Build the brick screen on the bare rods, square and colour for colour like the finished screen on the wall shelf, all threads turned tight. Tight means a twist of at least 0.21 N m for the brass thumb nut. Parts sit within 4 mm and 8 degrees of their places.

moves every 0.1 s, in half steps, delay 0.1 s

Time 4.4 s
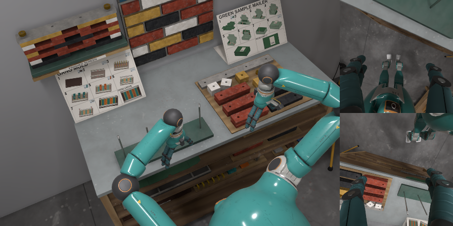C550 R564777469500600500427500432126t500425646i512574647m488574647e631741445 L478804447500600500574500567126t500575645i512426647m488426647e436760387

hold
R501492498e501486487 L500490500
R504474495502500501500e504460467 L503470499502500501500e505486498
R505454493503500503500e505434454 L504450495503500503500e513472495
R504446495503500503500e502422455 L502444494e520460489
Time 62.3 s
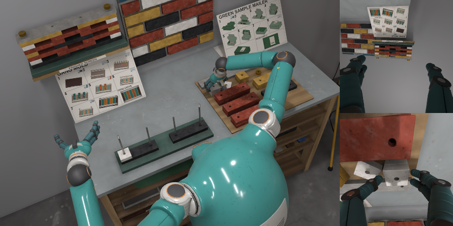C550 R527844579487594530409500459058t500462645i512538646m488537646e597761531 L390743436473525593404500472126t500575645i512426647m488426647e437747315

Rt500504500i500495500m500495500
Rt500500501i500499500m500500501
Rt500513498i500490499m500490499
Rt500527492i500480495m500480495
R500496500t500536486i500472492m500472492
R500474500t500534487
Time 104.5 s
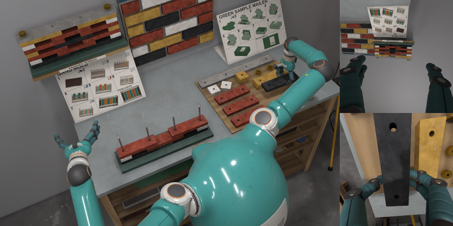C550 R616830575501600500464500593049t500466645i512532647m488532646e628754504 L391743436473524593404500472126t500575645i512426647m488426647e437746315

R393446456
R385452455499498502500
R385456453
R385458453
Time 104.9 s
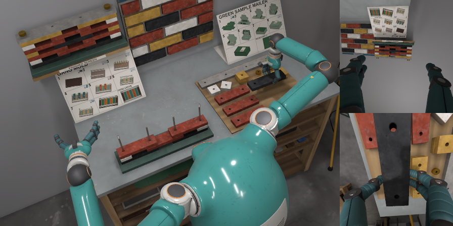C550 R594818565501600500463500593049t500466645i512532647m488532646e630752501 L390743436473525593404500472126t500575645i512426647m488426647e437746315

R385458453
R385458453
R385456453
R386456451497498501500
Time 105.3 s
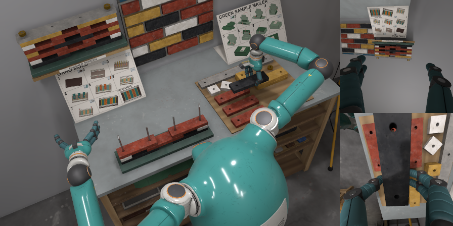C550 R569810555501600500463500593049t500466645i512532647m488532646e627751505 L390743436473525593404500472126t500575645i512426647m488426647e437746315

R387458453
R385458453
R384462452
R384468450e418480549
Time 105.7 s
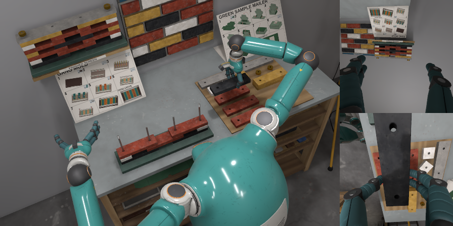C550 R545801545501600499462501593049t500466645i512532647m488532646e615749516 L390743436473525593404500472126t500575645i512426647m488426647e437746315

R382478451e408476545
R382486451499498502500e404476541
R382496451e395482537
R380496450e387482530
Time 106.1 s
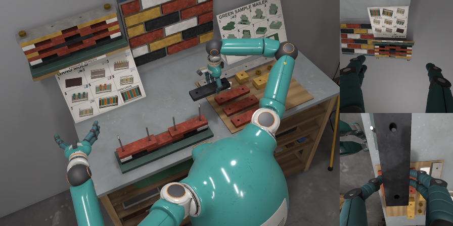C550 R519797534501600499461501592049t500466645i512532647m488532646e596745527 L390743436473525593404500472126t500575645i512426647m488426647e437746315

R381498448e382484521
R381498448e382486512
R382500451502498501500e379490502
R382500451e379494493
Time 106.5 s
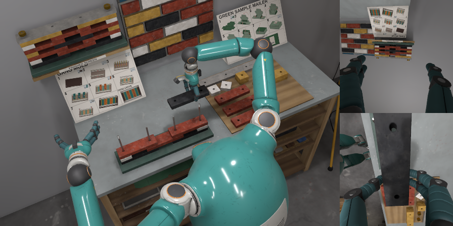C550 R494798523502600499461502592049t500466645i512532647m488532646e570741531 L390743436473525593404500472126t500575645i512426647m488426647e437746315

R382496451e383494482
R392500453e390498477
R414498463e416500477
R443500475e444502483
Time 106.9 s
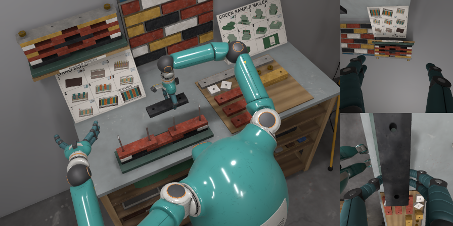C550 R469798513502600499460502592049t500466645i512532647m488532646e544740528 L390743436473525593404500472126t500575645i512426647m488426647e437746315

R472498490e476498490
R493498497
R500498500
hold
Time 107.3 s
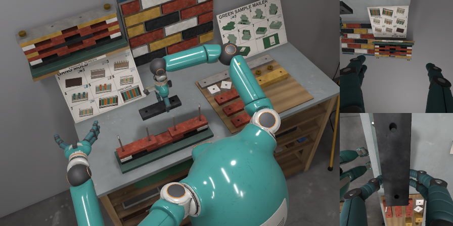C550 R464798511501600499460501592049t500466645i512532647m488532646e536740525 L390743436473525593404500472126t500575645i512426647m488426647e437746315

R499498497
R498498475
R495498450499498502500
R495500441
R497502446
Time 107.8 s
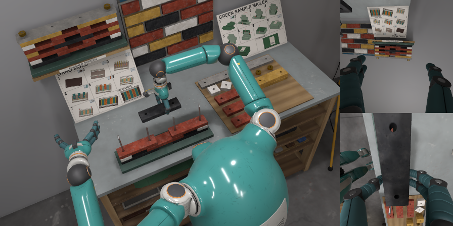C550 R463798506501600499460501592049t500466645i512532647m488532646e535739525 L390743436473525593404500472126t500575645i512426647m488426647e437746315

R496510468
R498516488
R500520500
R500520500
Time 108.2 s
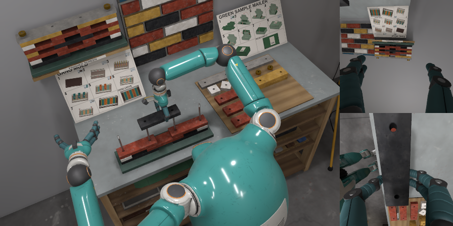C550 R463800498501600499460501591049t500466645i512532647m488532646e533740523 L390743436473525593404500472126t500575645i512426647m488426647e437746315

R500520500
R500518500
R502518501
R500524500
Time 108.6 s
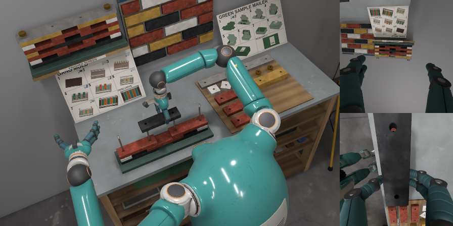C550 R463804498501600499460501592049t500466645i512532647m488532646e532742524 L390743436473525593404500472126t500575645i512426647m488426647e437746315

R500544500e496514505
R500564500e493524506
R500572500e492532509
R500572500e490534509
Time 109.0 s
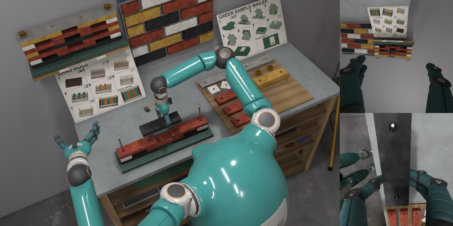C550 R463814498501600499460501592049t500466645i512532647m488532646e531745525 L390743436473525593404500472126t500575645i512426647m488426647e437746315

R503568499e491534507
R500550500e494524504
R500534500
R500524500
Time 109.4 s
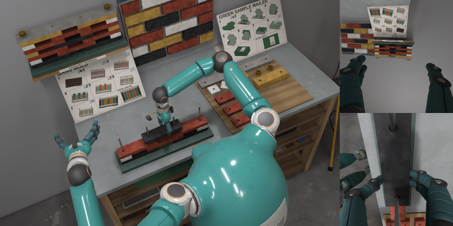C550 R463827498500600499460501592049t500466645i512532647m488532646e530752527 L390742436473524593404499472126t500575645i512426647m488426647e437746315

R500506500
hold
Rt500535487
hold
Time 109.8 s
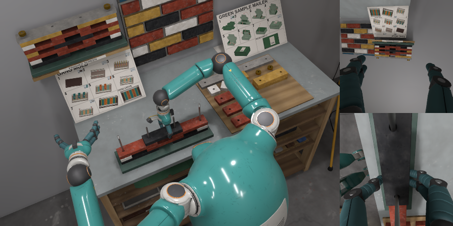C550 R463831498500600499460501592049t500466645i512532647m488532646e529754527 L390743436473525593404500472126t500575645i512426647m488426647e437746315

R500500500t500527492i500477494m500477494
Rt500509499i500492499m500492499
Rt500499500i500501500m500501500
Rt500498500i500502500m500502500
R500496500t500498500i500503500m500503500
R500474500t500497500i500504500m500504500
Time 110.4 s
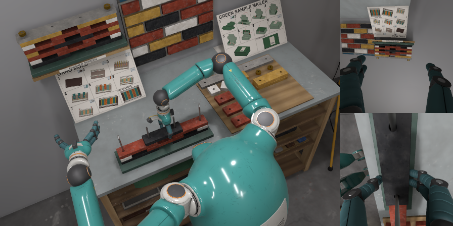C550 R463831498500600499460501592055t500463645i512534647m488534646e529754527 L390743436473525593404500472126t500575645i512426647m488426647e437746315

R500444500t500490500i500511500m500510500
R500412500t500491500i500509500
R501390503t500495500
R513382514501500498500e524442489
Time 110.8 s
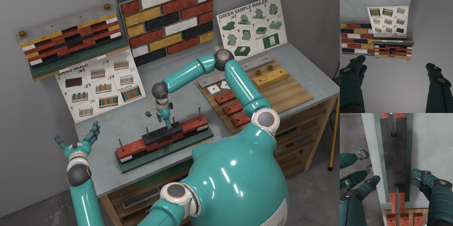C550 R463817498500600499460501592071t500454646i512543647m488543647e531749527 L390743436473525593404500472126t500575645i512426647m488426647e437746315

R530394531502500496500e539448495
R558432558502500494500e561472511
R580472578501500492500e579492523
R591496592502500490500e587504527
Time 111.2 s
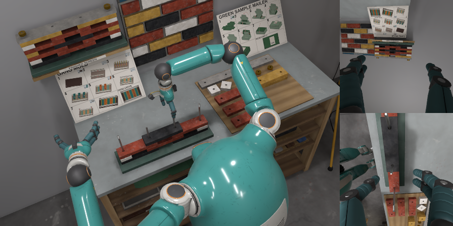C550 R472798507503600500460501591073t500454646i512544647m488544646e540739526 L390743436473524593404500472126t500575645i512426647m488426647e437747315

R592502594504500491500e586508522
R589498591506500492500e585508515
R588500588504500491500e578508510
R590504589504500491500e577512507
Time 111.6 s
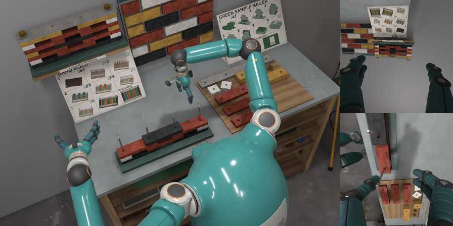C550 R491798527509600503460501591073t500454646i512544647m488544646e559740531 L390743436473525593404500472126t500575645i512426647m488426647e437746315

R591506592504500491500e573512503
R589510591504500491500
R588522588504500491500
R585534587504500491500
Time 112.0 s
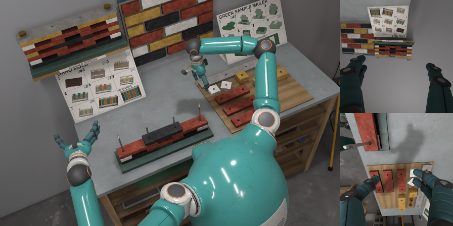C550 R511800547515599505460502591073t500454646i512544647m488544646e575743532 L391743436473525593404500472126t500575645i512426647m488426647e437746315

R585542587504500491500
R584548584506500492500
R582550583505500493500e537518496
R582552583503500493500e528516497
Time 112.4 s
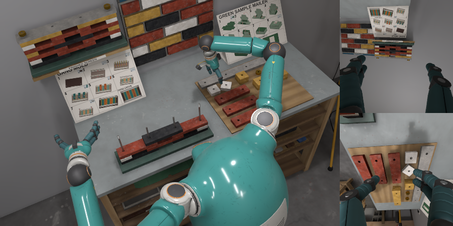C550 R529809565521598508460501592073t500454646i512544647m488544646e585748532 L390743436473525593404500472126t500575645i512426647m488426647e437746315

R582552583504500491500e520518500
R584554584506500492500e517520501
R582552583506500492500
R579548580506500492500
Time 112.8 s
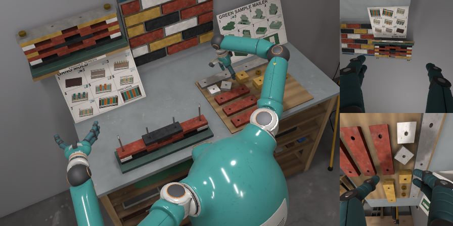C550 R547821583526596510460502592073t500454646i512544647m488544646e590752532 L390743436473525593404500472126t500575645i512426647m488426647e437747316

R575550574503500493500
R557536560504498495500
R539524541504498495500
R519512521
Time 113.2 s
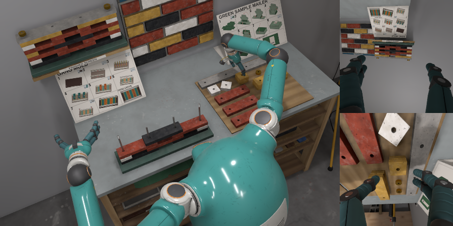C550 R562830597531594512460501592073t500454646i512544647m488544646e590758533 L390743436473525593404500472126t500575645i512426647m488426647e437746315

R506504507
hold
hold
R500500500
R500504500t500504500i500496500m500496500
